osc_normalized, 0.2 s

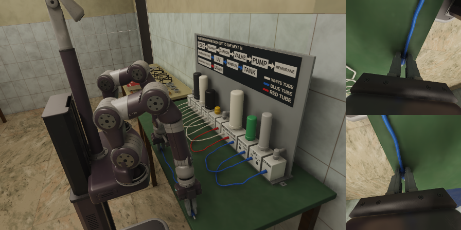R 251 -309 16, -1 -29 -96, 100 -2 -1, 13. L 262 157 16, 0 29 -96, -100 2 0, 17. Base. Camera 39 -866 759, 26 85 -46, 94 -34 -9

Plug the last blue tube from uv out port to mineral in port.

[-0.002, 0.001, 0.001, -0.001, -0.001, -0.006, 1.00, 0.000, 0.000, 0.000, 0.000, 0.000, 0.000, 1.00, 0.000, 0.000, 0.000]
